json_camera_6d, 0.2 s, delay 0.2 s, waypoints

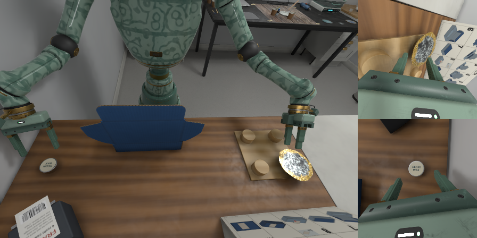R -469 100 537, 10 92 38, -94 21 -27, 84. L 450 98 630, -9 99 9, 3 10 -99, 49. Base. Camera 1395, 8 -61 -79
{"right": {"position": [-0.469, 0.100, 0.537], "rotation": [0.330, 0.330, -0.884, -0.939, 0.210, -0.272], "gripper": 0.084}, "left": {"position": [0.450, 0.098, 0.630], "rotation": [0.995, 0.086, 0.039, 0.031, 0.097, -0.995], "gripper": 0.049}, "base": [0.000, 0.000, 0.000]}

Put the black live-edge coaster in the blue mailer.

{"right": {"position": [-0.469, 0.100, 0.537], "rotation": [0.330, 0.331, -0.884, -0.939, 0.210, -0.272], "gripper": 0.084}, "left": {"position": [0.445, 0.119, 0.633], "rotation": [0.995, 0.087, 0.039, 0.031, 0.098, -0.995], "gripper": 0.049}, "base": [0.001, 0.000, 0.000]}
